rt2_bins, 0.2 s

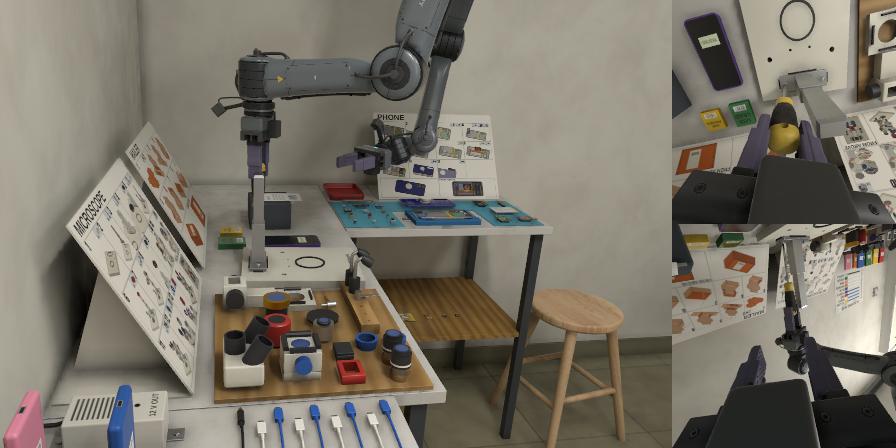R 314 -114 190, 42 91 -6, -91 42 0, 46. L 432 185 215, -2 3 -100, -9 99 3, 32. Base. Camera -113 1353 515, 28 -91 -31, -95 -31 5

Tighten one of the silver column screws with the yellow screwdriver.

0 128 128 128 128 128 128 129 128 129 128 126 131 43 194 128 128 128
